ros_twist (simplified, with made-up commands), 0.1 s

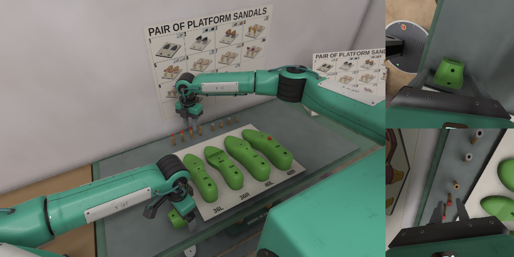R 723 19 80, 0 0 -100, -84 -54 0, 31. L 397 203 24, 0 0 -100, 97 23 0, 98. Base. Camera 84 257 614, 73 -28 -62, -42 -90 -8

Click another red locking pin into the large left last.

right_twist: {linear: {x: 0.000, y: 0.000, z: 0.000}, angular: {x: 0.00, y: 0.00, z: 0.00}}
right_gripper: {position: 0.000}
left_twist: {linear: {x: 0.000, y: 0.000, z: 0.000}, angular: {x: 0.00, y: 0.00, z: 0.00}}
left_gripper: {position: 0.058}
cmd_vel: {linear: {x: 0.000, y: 0.000}, angular: {z: 0.00}}
